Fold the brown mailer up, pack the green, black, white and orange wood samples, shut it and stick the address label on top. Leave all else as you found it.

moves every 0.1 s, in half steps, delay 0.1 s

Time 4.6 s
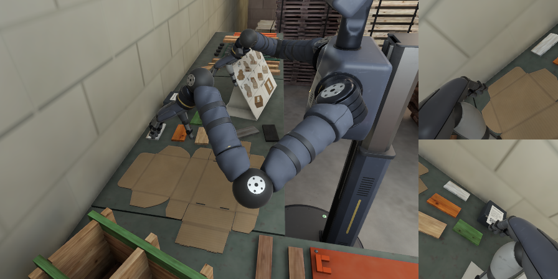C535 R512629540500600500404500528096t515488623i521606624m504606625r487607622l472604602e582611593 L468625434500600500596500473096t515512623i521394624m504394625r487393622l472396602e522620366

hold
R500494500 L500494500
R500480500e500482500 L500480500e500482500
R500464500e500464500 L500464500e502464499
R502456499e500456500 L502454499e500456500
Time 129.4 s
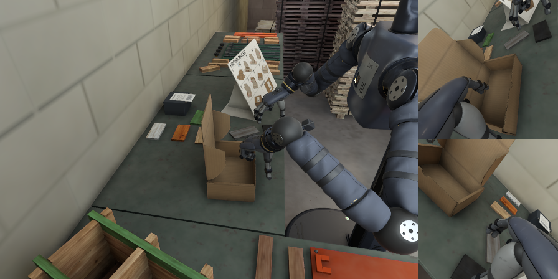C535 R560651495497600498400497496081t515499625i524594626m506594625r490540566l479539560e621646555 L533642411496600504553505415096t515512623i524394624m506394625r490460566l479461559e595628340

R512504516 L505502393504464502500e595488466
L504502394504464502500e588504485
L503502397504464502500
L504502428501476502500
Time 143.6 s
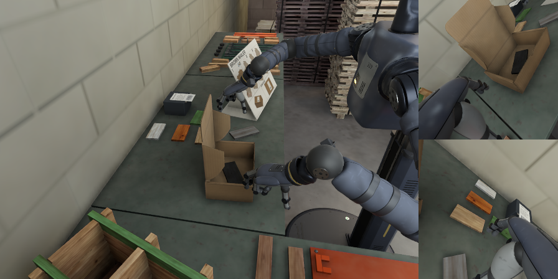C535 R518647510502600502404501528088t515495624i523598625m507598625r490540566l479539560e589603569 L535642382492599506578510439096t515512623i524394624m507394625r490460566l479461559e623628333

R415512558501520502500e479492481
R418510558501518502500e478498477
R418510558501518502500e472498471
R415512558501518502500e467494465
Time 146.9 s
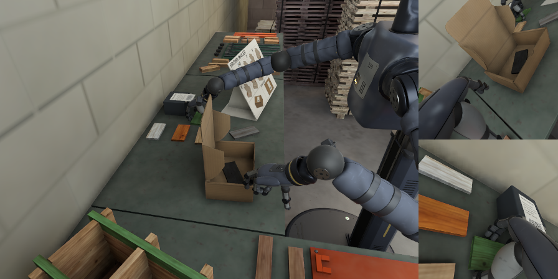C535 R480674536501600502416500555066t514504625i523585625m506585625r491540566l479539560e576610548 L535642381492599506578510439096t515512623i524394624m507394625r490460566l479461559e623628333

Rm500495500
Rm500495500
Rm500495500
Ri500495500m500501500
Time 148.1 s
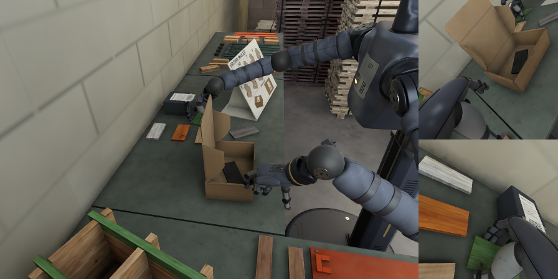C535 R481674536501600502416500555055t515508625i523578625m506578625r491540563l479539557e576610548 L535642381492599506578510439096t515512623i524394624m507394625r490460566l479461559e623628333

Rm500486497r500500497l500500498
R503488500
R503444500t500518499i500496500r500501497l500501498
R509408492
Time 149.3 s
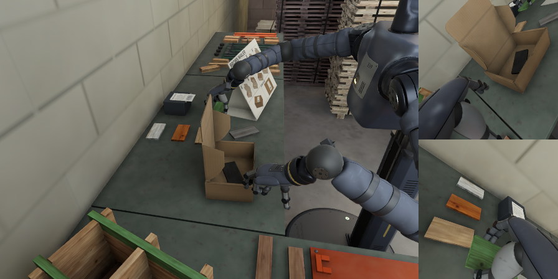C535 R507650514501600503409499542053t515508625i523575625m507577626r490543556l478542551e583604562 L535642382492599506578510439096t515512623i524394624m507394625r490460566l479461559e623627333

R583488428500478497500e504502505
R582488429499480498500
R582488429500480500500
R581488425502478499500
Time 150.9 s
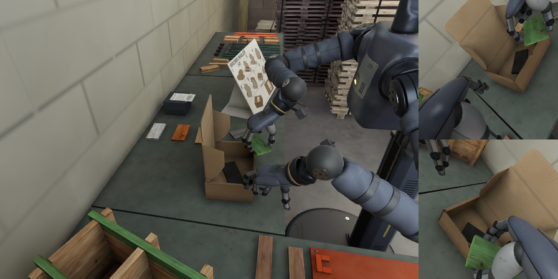C535 R538644438500600504402501481053t514508625i523575625m507577626r489543556l478542551e566606522 L535642381492599506578510439096t515512623i524394624m507394625r490460566l479461559e623628333

hold
R500500503
hold
hold
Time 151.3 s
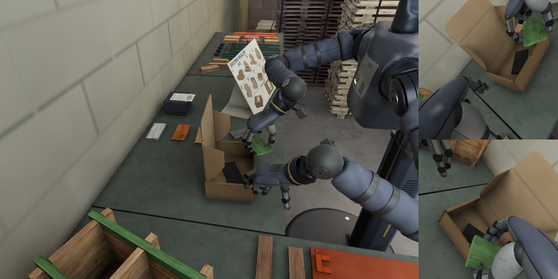C535 R538643438500600503402500480053t515508624i523575625m506577626r489543556l478542551e566606522 L535642382492599506578510439096t515512623i524394624m507394625r490460566l479461559e623628333

R498500501
R498500501
hold
hold
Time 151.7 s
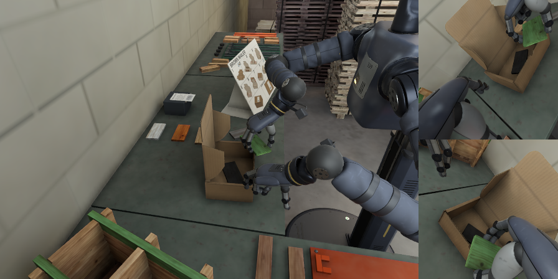C535 R538644438500600503402500481053t515508624i523575625m506577626r489543556l478542551e566606522 L535642382492599506578510439096t515512623i524394624m507394625r490460566l479461559e623628333

R464504489
R426510479
R415518478e489476469
R421530479e489470472
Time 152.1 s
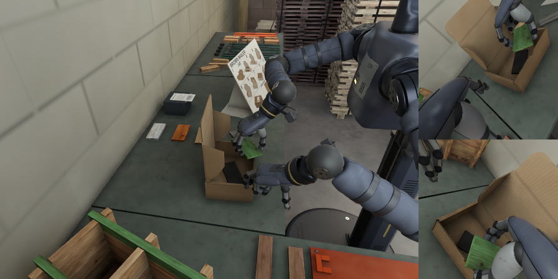C535 R527645435500600503402501481053t515508624i523575625m506577626r489543556l478542551e565605519 L535642382492599506578510439096t515512623i524394624m507394625r490460566l479461559e623628333

R444552485e496496471
R468572491e509530479
R486586496e517552486
R496586501
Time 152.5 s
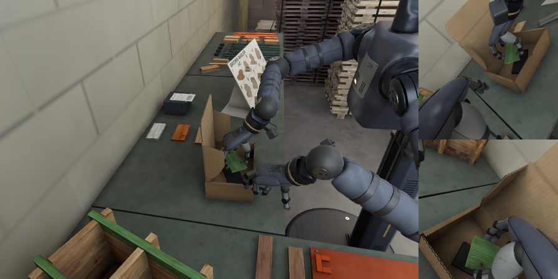C535 R517656432500600504402501481053t515508624i523575625m506577626r489543556l478542551e565605513 L535642381492599506578510439096t515512623i524394624m507394625r490460566l479461559e623627333

R501560502
R503530500
R502516499
R500514500t500514499i501497500m499489497
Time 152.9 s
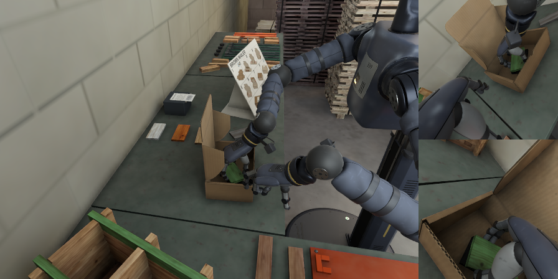C535 R516669432500600503402500481053t515508624i523575625m506577626r489543556l478542551e568612512 L535642382492599506578510439096t515512623i524394624m507394625r490460566l479461559e623628333

R498508501t500505500i500499500m500496499
Rt500499500i500501500m500501500
R501502502t500498500i499503500m500503500
Rt500497500i500504500m500504500
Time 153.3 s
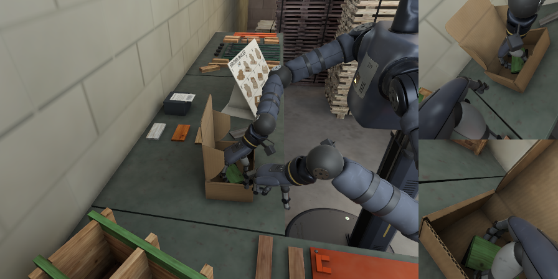C535 R516671432500600503402500481055t515506624i524575625m506578625r489543556l478542551e568613511 L535642382492599506578510439096t515512623i524394624m507394625r490460566l479461559e623628333

Rt500496500i500505500m500504500
R500500500t500496500i500510500m500509500r500498504l501498503
Rt500499500i500509500r500499503l500499503
Rt500502500r500498507l500499504
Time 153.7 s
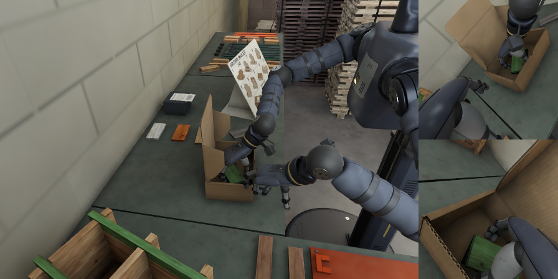C535 R516671432500600503402500481068t515502624i523584625m506585626r490542558l478541553e568614512 L535642382492599506578510439096t515512623i524394624m507394625r490460566l479461559e623628333

Rr500500504l500499502
Ri500501500r500500504l501498504
Rr500500502
Rr500500502l501499503
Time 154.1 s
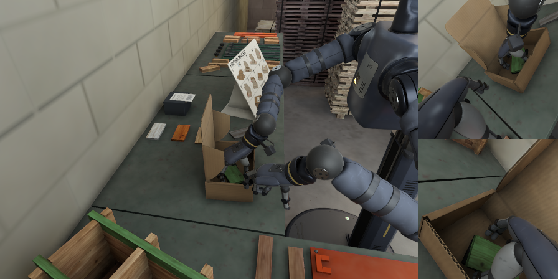C535 R516671432500600503402500481069t515504624i524588625m506589625r490541563l478539557e568614512 L535642382492599506578510439096t515512623i524394624m507394625r490460566l479461559e623628333

Rr500500502
Rl500500502
Rr500499501
hold
hold
R501498502
Rl501500500
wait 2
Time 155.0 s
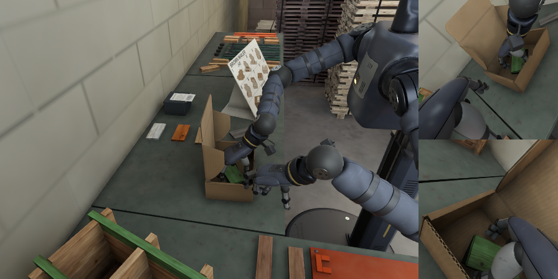C535 R517671432500600503402500481069t515504624i524588625m506589625r490540566l478539560e568614512 L535642382492599506578510439096t515512623i524394624m507394625r490460566l479461559e623628333

R502460514t500495500i500506500m500505500
R504420529
R510406536i500504500e485454544
R519412537e488456545
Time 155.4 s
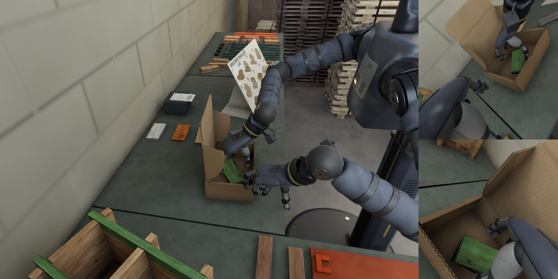C535 R517660436499600503402500481078t515500624i524594625m506593626r490540566l479539560e567610516 L535642381492599506578510439096t515512623i524394624m507394625r490460566l479461559e623627333

R537428540e496468551
R558444545
R572462549500504500500
R577476555500508500500
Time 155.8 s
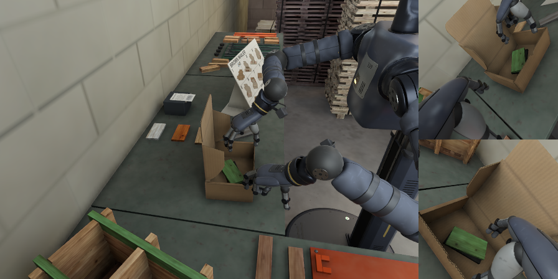C535 R527645445499600503402500481079t515500624i524594625m506594625r490540566l479539560e566603527 L535642381492599506578510439096t515512623i524394624m507394625r490460566l479461559e623628333

R572488565500510500500
R562494576500512503500e525502566
R555498582500514503500e530500572
R550502586498512501500e538502575
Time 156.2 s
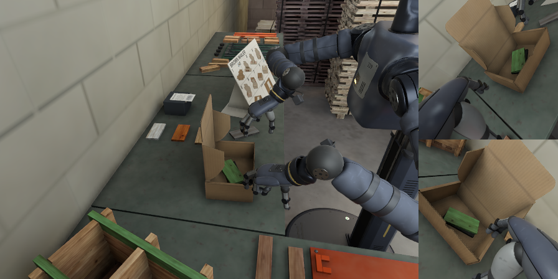C535 R542642461497600502401497489079t515500624i524594625m506594625r490540566l479539560e570604541 L535642381492599506578510439096t515512623i524394624m507394625r490460566l479461559e623628333

R549504587500512500500
R546502587500512500500
R539502588500512503500
R530504593500512503500e568490582
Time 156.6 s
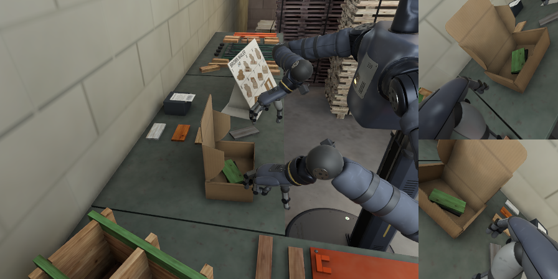C535 R552642480495600502400495498079t515500624i524594625m506594625r490540566l479539560e580604558 L535642382492599506578510439096t515512623i524394624m507394625r490460566l479461559e623628333

R517506596498514501500e576482579
R503506598498514501500e586480579
R494508597500512503500e591480569
R493510596500512503500e593476562
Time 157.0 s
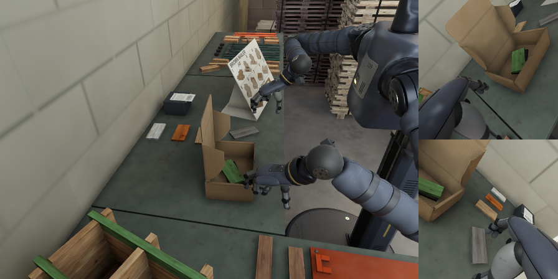C535 R554643501493600501401493509079t515500624i524594625m506594625r490540566l479539560e597601576 L535642382492599506578510439096t515512623i524394624m507394625r490460566l479461559e623628333

R499508596500512503500
R505504591500510503500
R504500557498506501500
hold
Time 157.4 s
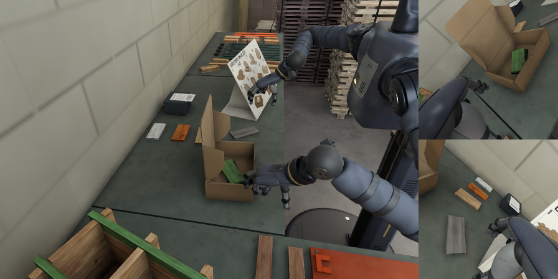C535 R554645520492600501402492516079t515500624i524594625m506594625r490540566l479539560e619596588 L535642382492599506578510439096t515512623i524394624m507394625r490460566l479461559e623628333

hold
hold
hold
hold
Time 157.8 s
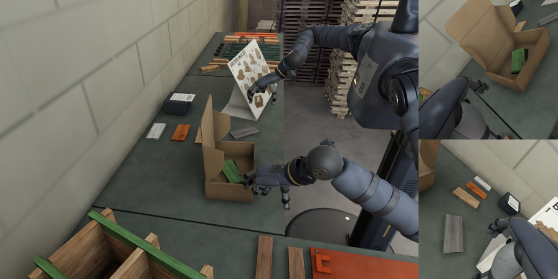C535 R554645522492600501402492517079t515500624i524594625m506594625r490540566l479539560e621595589 L535642381492599506578510439096t515512623i524394624m507394625r490460566l479461559e623628333

B501500504
R500500500 B505500517
B511500534
L497502497 B516501548
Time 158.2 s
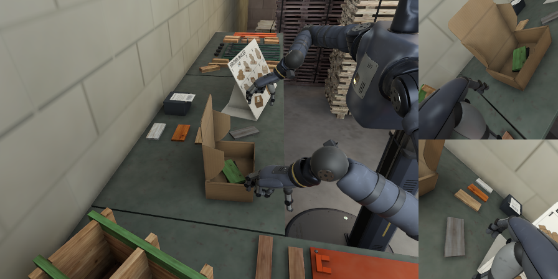C535 R551644519491600500401491513079t515500624i524594625m506594625r490540566l479539560e617595589 L537642378491599506580510441096t515512623i524394624m507394625r490460566l479461559e625628333

R495502497 B519501557
L500502497502498499500 B520501560
B519501558
B517501553
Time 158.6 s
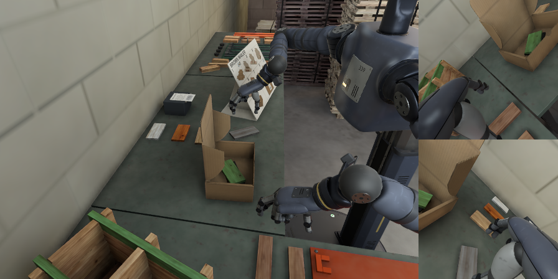C535 R531645500492600499400492495079t515500624i524594625m506594625r490540566l479539560e586595581 L543642358491599505590510458096t515512623i524394624m507394625r490460566l479461559e638628331

B513501542
B508500527
L500498503
R504498505
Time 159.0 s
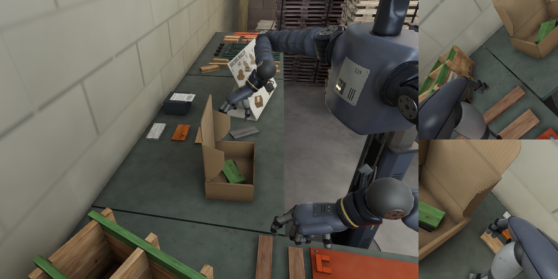C535 R522645487492600498402492484079t515500624i524594625m506594625r490540566l479539560e564595573 L549642348491599504594510468096t515512623i524394624m507394625r490460566l479461559e648628331

hold
hold
hold
hold
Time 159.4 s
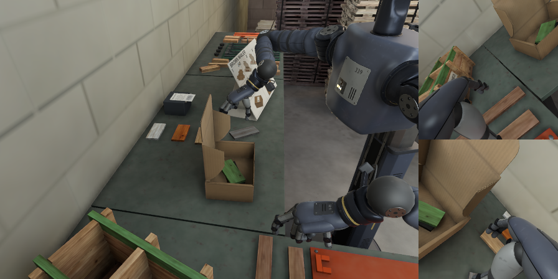C535 R522645488492600498402492484079t515500624i524594625m506594625r490540566l479539560e564595573 L549642348490599504594510468096t515512623i524394624m507394625r490460566l479461559e648628331

hold
hold
hold
hold
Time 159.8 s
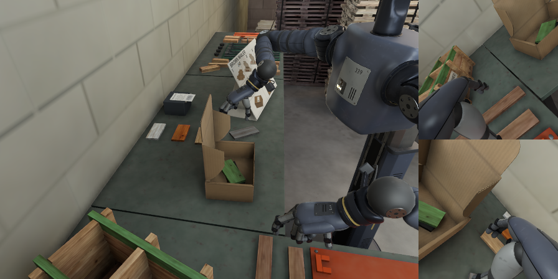C535 R522645487492600498402492484079t515500624i524594625m506594625r490540566l479539560e564595573 L550642348491599504594510468096t515512623i524394624m507394625r490460566l479461559e649628331

R469472511500504500500t500501500i500499500
R438444519502508499500
R425440523502510499500
R420448524502510499500
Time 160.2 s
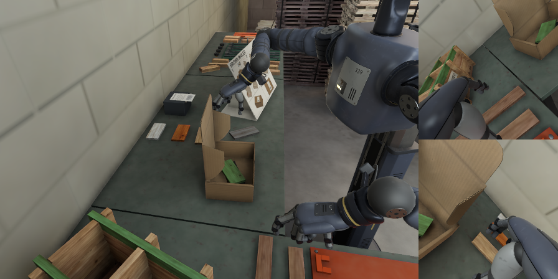C535 R513637490492600499401492488078t515500624i524593625m506594625r490540566l479539560e563592573 L550642348491599504594510468096t515512623i524394624m507394625r490460566l479461559e649628331

R414462526500510500500
R411476529500510500500
R408488532502510499500e478492484
R407494530501508502500e477492483
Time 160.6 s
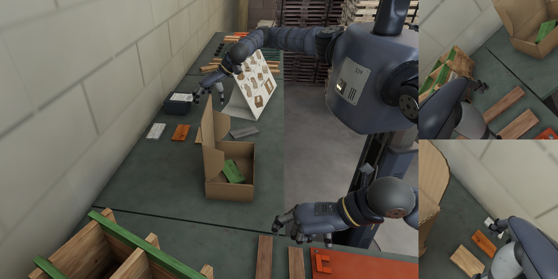C535 R494630496494600500400494496078t515500624i524593625m506594625r490540566l479539560e559589570 L550642348491599504594510468096t515512623i524394624m507394625r490460566l479461559e649628331

R407500530501508502500
R406502528503510500500
R406504528503510500500
R407510530501510502500
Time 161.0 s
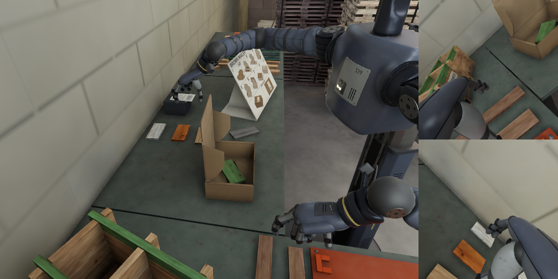C535 R473630503494600502400494503078t515500624i524593625m506594625r490540566l479539560e553589565 L550642348491599504594510468096t515512623i524394624m507394625r490460566l479461559e648628331

R411524529501510502500
R417540526501510502500
R426556524501510502500e469514458
R435570522503510500500
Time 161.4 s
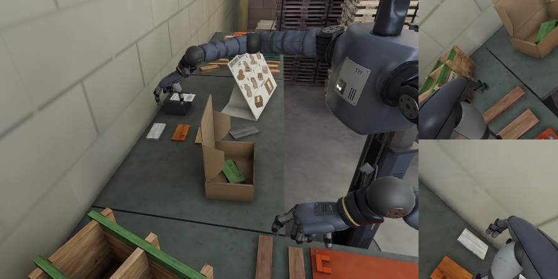C535 R456634508495600503401495509078t515500624i524593625m506594625r490540566l479539560e546591556 L550642348490599504594510468096t515512623i524394624m507394625r490460566l479461559e648628331

R440576520503510500500
R448576516501508502500
R468548509501506502500
R491518502
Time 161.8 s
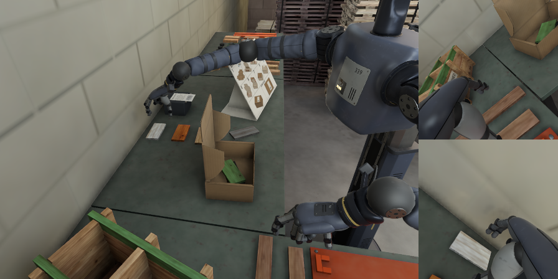C535 R441651513496600504401495517078t515500624i524593625m506594625r490540566l479539560e540596545 L549642348491599504594510468096t515512623i524394624m507394625r490460566l479461559e649628331

hold
hold
R492524499t500503500i500497500m500496500
R480546499t500505501m500498500l500500499
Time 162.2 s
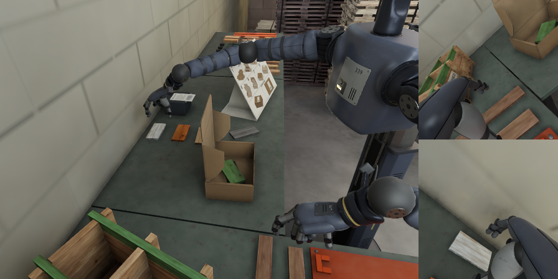C535 R441652513495600505402495517078t515500624i524593625m506594625r490540566l479539560e539597544 L550642348490599504594510468096t515512623i524394624m507394625r490460566l479461559e649628331

R476554497t500503500m500497500l500501500
R476552497t500505500i500498500
R480552499t501510500i500495501m500495500r500500498l500501498
R484548500t500499500i501500500m500499500r500500501l501500500
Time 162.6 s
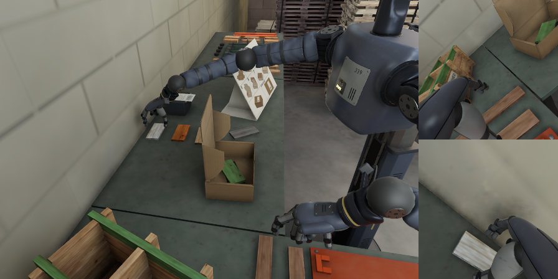C535 R436664513496600505402495517069t515506625i524589625m506590625r490540566l479539560e537602536 L549642348491599504594510468096t515512623i524394624m507394625r490460566l479461559e649628331

R490540501i500501500r500500501
R497530500m500502500l500499501
R500524500i500501500
R501524502
